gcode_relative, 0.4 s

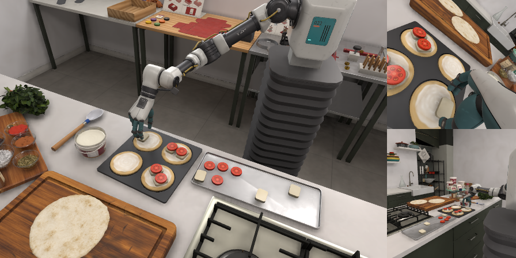R 470 -624 57, 0 0 -100, 97 -25 0, 53, tips 14 13 124, 24 81 125, 7 80 125, -10 40 63, -21 40 57. Base. Camera 1235 -316 758, -76 -11 -64, -20 98 6

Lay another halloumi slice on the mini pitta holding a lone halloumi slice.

G91 G1 X16.3 Y82.2 Z5.5 A-0.2 B0.0 C12.3 S52.8
M100 (ring) 0.1 -0.2 2.6
M100 (little) -0.2 0.2 1.5
M100 (base) 0.2 0.1 0.0
